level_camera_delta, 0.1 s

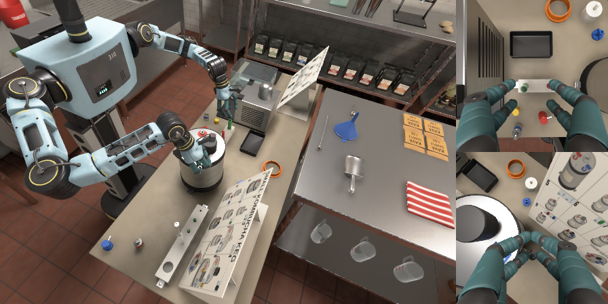R -39 657 470, 38 92 10, 25 0 -97, 0, tips 18 -8 131, 19 5 131, -19 14 131, -19 -12 130. L 58 730 844, 31 94 -15, -43 0 -90, 50, tips 19 33 131, 19 -32 131, -19 -32 131, -19 32 131. Base. Camera 1682, 5 78 63, 100 -7 0

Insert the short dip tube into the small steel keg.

R498450554500500500501t500503499i500496498m500495498r500504498 L500500500t500500500i500500500m500500500r500500500 B500500500
